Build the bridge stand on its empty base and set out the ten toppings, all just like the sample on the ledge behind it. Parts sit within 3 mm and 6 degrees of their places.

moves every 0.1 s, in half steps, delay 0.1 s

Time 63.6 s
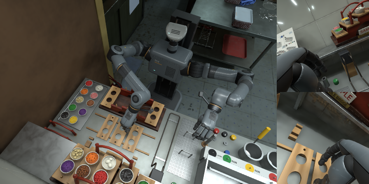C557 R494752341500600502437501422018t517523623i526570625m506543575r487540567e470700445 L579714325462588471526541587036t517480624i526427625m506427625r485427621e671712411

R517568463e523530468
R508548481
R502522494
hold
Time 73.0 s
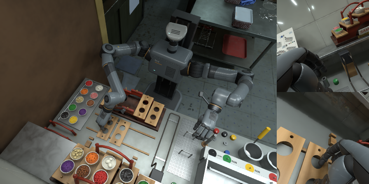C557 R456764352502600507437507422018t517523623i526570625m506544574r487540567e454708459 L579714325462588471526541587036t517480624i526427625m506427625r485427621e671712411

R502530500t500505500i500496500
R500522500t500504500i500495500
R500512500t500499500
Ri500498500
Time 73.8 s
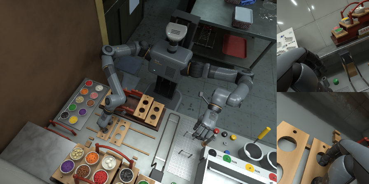C557 R456770352502600507437507422010t517528623i525564625m506544573r487540565e454711458 L579714325462588471526541587036t517480624i526427625m506427625r485427621e671712411

R498468500i499494498m500500497r500500497
R500460500m500500497r500500497
R500472500m500500497
R500490500i500495499r500501498
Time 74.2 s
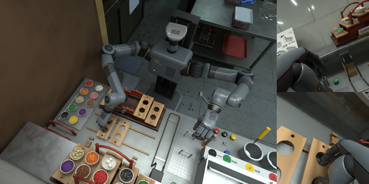C557 R456764352502600507437507422009t516528623i525563625m506544570r487540562e454709459 L579714325462588471526541587036t517480624i526427625m506427625r485427621e671712410

hold
hold
R500474500e506484500
R500444500
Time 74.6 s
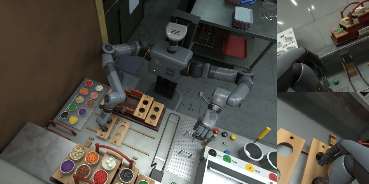C557 R456763352502600507437507422009t516528623i525563625m506544568r487541560e454709459 L579714324462588471526541587036t517480624i526427625m506427625r485427621e671712411

R500416500
R502406504
R507406515
R514414529e506464521
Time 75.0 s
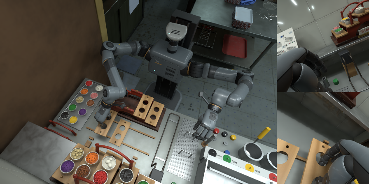C557 R456747352502600507437507422009t516528623i525563625m506544568r487541560e456703459 L579714325462588471526541587036t517480624i526427625m506427625r485427621e671712411

R528436554500502500500e497464542
R538462577e485474563
R541474590502502500500
R543478592
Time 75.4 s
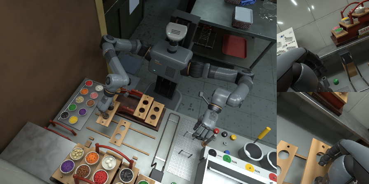C557 R462733363502600507437506423009t516528623i525563625m506544568r487541560e455696468 L579714324462588471526541587036t517480624i526427625m506427625r485427621e671712411

R543478590502502498500t502505499m500501499
R543482588
R541496586502502498500e495492564
R538516579
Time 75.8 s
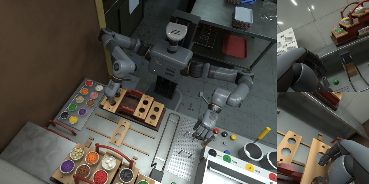C557 R471728383502600507436506424010t517528623i525563625m506544567r487541560e452694483 L579714324462588471526541587036t517480624i526427625m506427625r485427621e671712410

R526536554502502500500
R514548527
R505536508
hold
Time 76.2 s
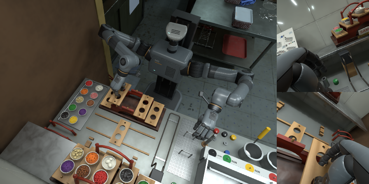C557 R477735395502600507435507425010t517528623i525563625m506545567r487541560e451695493 L579714325462588471526541587036t517480624i526427625m506427625r485427621e671712411

hold
hold
R500506500502498506500
R502514500501496514500
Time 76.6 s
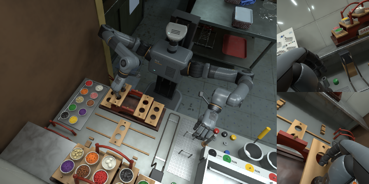C557 R477736395502600508435507425010t517528623i525563625m506545567r487541560e450696493 L579714325462588471526541587036t517480624i526427625m506427625r485427621e671712411

R504518500503496516500
R506516498503498512500
R504512498
R504510498500500500500
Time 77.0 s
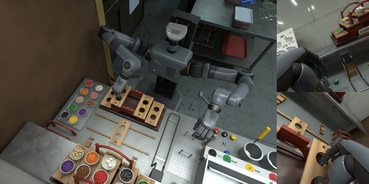C557 R477740395492599509436502423010t517528623i525563625m506545567r487541560e451696490 L579714325462588471526541587036t517480624i526427625m506427625r485427621e671712411

R502512500498500494500
R500514500495500488500
R496518502493500485500
R496524502495500488500
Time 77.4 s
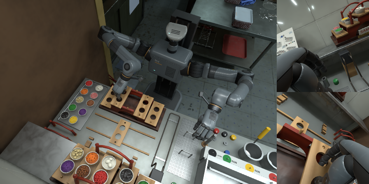C557 R478742395496600508436503423010t517528623i525563625m506545567r487541560e450697491 L579714325462588471526541587036t517480624i526427625m506427625r485427621e671712411

R498526502497500494500
R500522500498500498500
R502516500
R500510500
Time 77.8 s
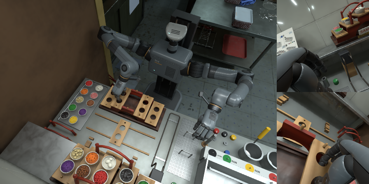C557 R477748395502600505436505423010t517528623i525563625m506545567r487541560e449700493 L579714325462588471526541587036t517480624i526427625m506427625r485427621e671712411

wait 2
Rt501504499i500496499
Rt500501500i500499500
Rt500499500i500501500
Rt500499500i500501500
Rt500498500i500502500
Rt500498500i500503500
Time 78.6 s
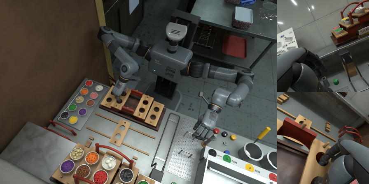C557 R477749395502600505436505423012t517526623i525565625m506545567r487541560e448700493 L579714325462588471526541587036t517480624i526427625m506427625r485427621e671712411

Rt500496500i500504500
Rt500497500i500504500m500499503r500499502
Rm500499505r500499504
Rm500500505r500499505
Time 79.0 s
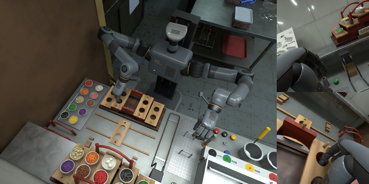C557 R477749395502600505436505423017t517523623i526569625m506544569r487541561e448700493 L579714325462588471526541587036t517480624i526427625m506427625r485427621e671712411

R502496500m500500504r500500504
R502474500m500500503r500500503
R500450496e510480499
R500434478
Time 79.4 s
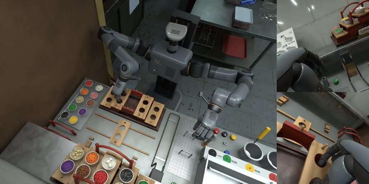C557 R478745395502600505436505423018t517523623i526570625m506544574r487540566e449699493 L579714325462588471526541587036t517480624i526427625m506427625r485427621e671712411

R500432454m500500501
R500452426498500502500
R500478406
R498498400498498502500
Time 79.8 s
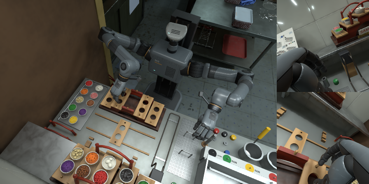C557 R478733383501600504436504423018t517523623i526570625m506544575r487540566e452695485 L579714325462588470526541587036t517480624i526427625m506427625r485427621e671712410

R498508402496498502500e524498422
R498528407
R499548416496500502500
R498570428496500502500
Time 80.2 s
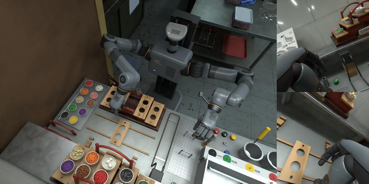C557 R477737362500600503437503422018t517523623i526570625m506544575r487540566e457695467 L579714325462588470526541587036t517480624i526427625m506427625r485427621e671712411

R497580438
R499586442496500502500e512534453
R498584446e514534457
R499574460e511532465
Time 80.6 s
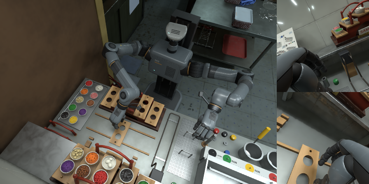C557 R477754348499600502437501422018t517523623i526570625m506544575r487540566e460702454 L579714325462588471526541587036t517480624i526427625m506427625r485427621e672712411

R498562476
R499534490
R500512498
R502500500498498500500
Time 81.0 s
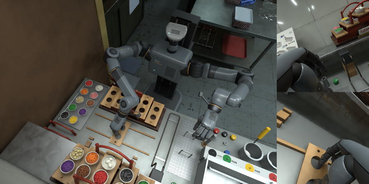C557 R477764343499600502437501422018t517523623i526570625m506544575r487540566e462707449 L579714324462588471526541587036t517480624i526427625m506427625r485427621e672712411

hold
R498500500
hold
hold
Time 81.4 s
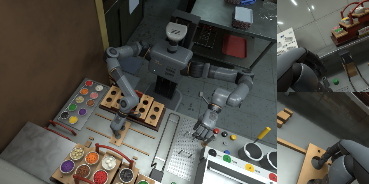C557 R477764343499600501438500422018t517523623i526570625m506544575r487540566e462707449 L579714325462588471526541587036t517480624i526427625m506427625r485427621e671712411

R500514502t500505500i499494500
R500526502500502500500
R498528502t500505500i499494500
R500522500t500504500i499494500
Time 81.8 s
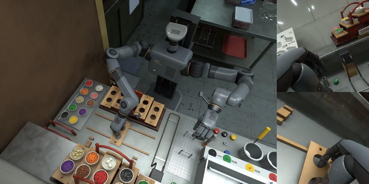C557 R477768343499600501437500422011t517527623i525565625m506544575r487540566e461709449 L579714325462588471526541587036t517480624i526427625m506427625r485427621e672712411

R500514500t500499500i500498500
Rt501503499i500495498m500500499r500500499
Rt501505499i499494498m500500497r500500497
R500498500t501507499i499494498
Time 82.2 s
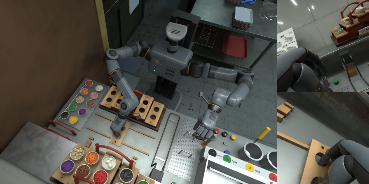C557 R477770343499600501437500422010t516527623i525563625m506544574r487540566e461710448 L579714325462588471526541587036t517480624i526427625m506427625r485427621e672712411

R500492500m500500497r500500497
R500482500m500500497r500500497
R500468500m500500497
R500460502m500500497r500501498
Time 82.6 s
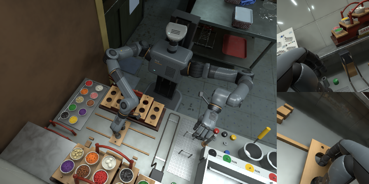C557 R477768343499600501437500422009t516528624i525563625m506544570r487540562e461709448 L579714324462588471526541587036t517480624i526427625m506427625r485427621e672712411

R500472502
hold
hold
hold
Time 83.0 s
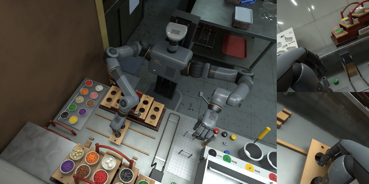C557 R477763343499600501437500422009t516528624i525563625m506544568r487541560e461708449 L579714325462588471526541587036t517480624i526427625m506427625r485427621e672712411

R500472500e506482504
R502442500
R502416500
R502404502
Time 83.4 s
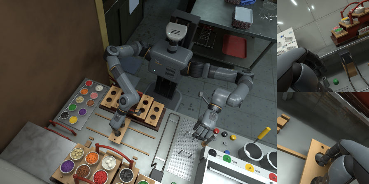C557 R477755343499600501437500422009t516528624i525563625m506544568r487541560e462705450 L579714325462588471526541587036t517480624i526427625m506427625r485427621e671712411

R501398508e513464509
R508404519e513460515
R520422546e497462534
R532446571e482470551
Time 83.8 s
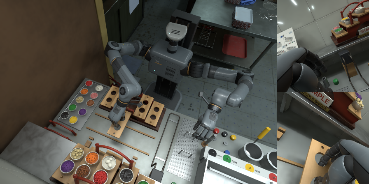C557 R478734346499600501437500422009t516528624i525563625m506544568r487541560e465697452 L579714324462588471526541587036t517480624i526427625m506427625r485427621e671712411

R537464587500500498500e477476560
R538474593e479478562
R540480594502502498500e481482563
R540484594e483486559
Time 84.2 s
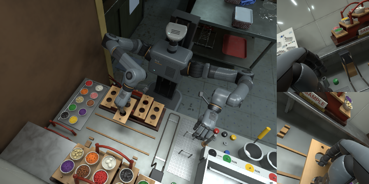C557 R486727365500600500437500422009t516528624i525563625m506544568r487541560e460691464 L579714325462588471526541587036t517480624i526427625m506427625r485427621e671712411

R540494594502500498500e483490559
R537508589502500496500e485494555
R525530564
R515544535
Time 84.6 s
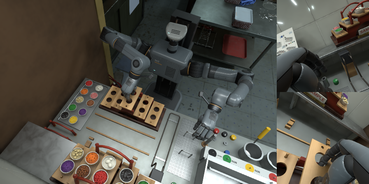C557 R495726384501600500437501423009t516528624i525563625m506544568r487541560e457689477 L579714325462588471526541587036t517480624i526427625m506427625r485427621e671712411

R507536513
hold
hold
hold
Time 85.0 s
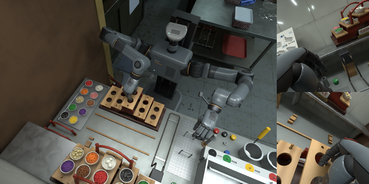C557 R496732387502600501436502423009t516528624i525563625m506544568r487541560e455691480 L579714324462588471526541587036t517480624i526427625m506427625r485427621e671712411

R500512502502502500500
R500524502
R500524500500502500500
R500518500
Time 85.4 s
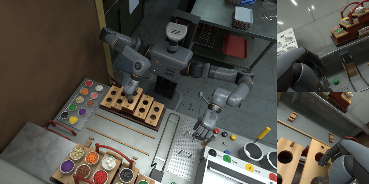C557 R496736387502600501435502424009t516528624i525563625m506544568r487541560e455692479 L579714324462588471526541587036t517480624i526427625m506427625r485427621e672712411

R500518500
R500518500
R500516500
R500510500
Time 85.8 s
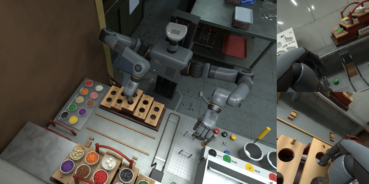C557 R496739387502600501435502424009t516527624i525562625m506544568r487541560e454692479 L579714325462588471526541587036t517480624i526427625m506427625r485427621e672712411

R500504500
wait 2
Rt501503499i500497499
Rt500499500i500499500
Ri500501500
Rt500498500i500502500
Rt500498500i500502500
Rt500497500i500503500
Rt501497500i501506500m500500503r500499502
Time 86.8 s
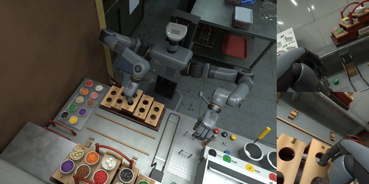C557 R496740387502600501435502424013t516525624i525565625m506544568r487541560e454693479 L579714325462588471526541587036t517480624i526427625m506427625r485427621e671712411

Rm500500505r500499504
Ri500503500m500500505r500499505
Rm500500504r500500504
R500488500
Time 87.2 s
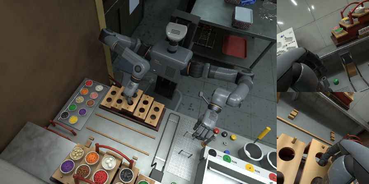C557 R496740387502600501435502424018t517523624i526570625m506544572r487540564e454693479 L579714325462588471526541587036t517480624i526427625m506427625r485427621e671712411

R498466502
R482448499r500500501
R454442496e502490522
R442450495
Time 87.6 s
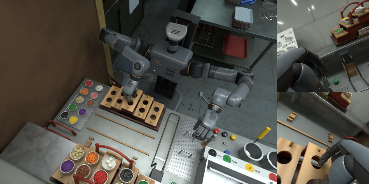C557 R494734387502600501435502424018t517522624i526570625m506544574r487540566e454692480 L579714325462588471526541587036t517480624i526427625m506427625r485427621e671712411

R446460496
R462474497
hold
R498498500
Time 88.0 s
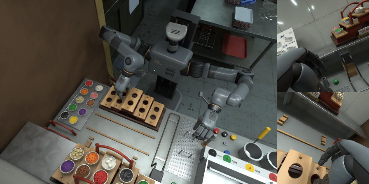C557 R483725386502600501435502424018t517522624i526570625m506544574r487540567e454691484 L579714325462588471526541587036t517480624i526427625m506427625r485427621e671712411

hold
hold
Rt500499500i500502500m500500501
Rt500492501i501511502m500501512
Rt500479501i502520501m500515534
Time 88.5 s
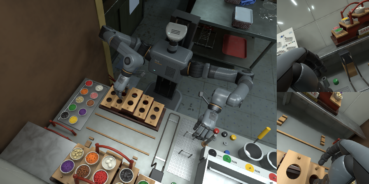C557 R483724386502600501435502424019t517522624i526571625m506543575r487540567e454691484 L579714325462588471526541587036t517480624i526427625m506427625r485427621e671712411

Rt500471499i503529499m500537545
Rt500473497i502525497m500558536
Rm500544516
Rm500527502
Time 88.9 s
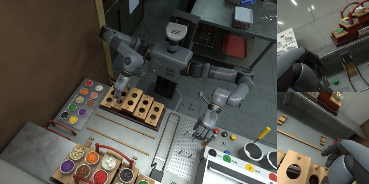C557 R483724386502600501435502424088t517492623i529603624m506588625r487540567e454691484 L579714325462588471526541587036t517480624i526427625m506427625r485427621e671712411

Ri500502499m500512499
hold
hold
hold
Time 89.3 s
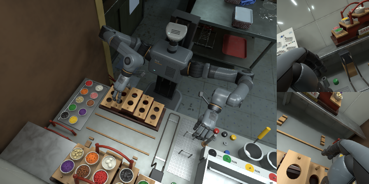C557 R483724386502600501435502424096t517487622i529602625m506607625r487540567e454691484 L579714325462588471526541587036t517480624i526427625m506427625r485427621e671712411

hold
R473506488502498504500t500511502i500498500m500496500
R444512475501496510500t500516502i499492500m500490500
R421518465503492514500t500517501i499490500m500488500
R405522460503490514500t500512500m500488500
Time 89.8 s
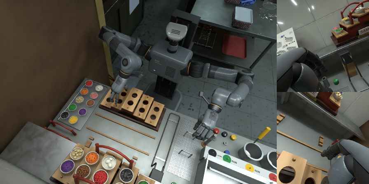C557 R477726383498600502437501423088t517496624i528598626m506603625r487540567e453693483 L579714325462588471526541587036t517480624i526427625m506427625r485427621e672712411

R401522458503490516500t500511500i499493499m500488500e493516489
R399524458503492516500t500513500i499491499m500488500e495514488
R399522458501492516500t500516500i499490500m500488500e495516484
R399522458501490516500i499488500m500488500e496518480
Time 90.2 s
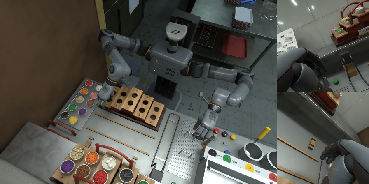C557 R456731374487599505442496418058t517512624i527586625m506587625r487540567e451696480 L579714325462588471526541587036t517480624i526427625m506427625r485427621e671712411

R399522458501490518500t500509500i499488500m500488500
R399522458501490518500t500503500i499488500m500488500
R399522458503490518500t500502500i499494500m500495500
R401522458503490516500t500503500i499494500m500495500
